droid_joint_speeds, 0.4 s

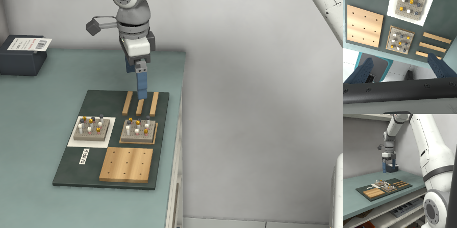R joints 10 32 87 0 61 -41, 639 -97 166, 1 0 -100, 52 -85 0, 110. Torso joints 500. Base. Camera 271 876 815, 23 -78 -58, -96 -27 -2

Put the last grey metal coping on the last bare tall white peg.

done
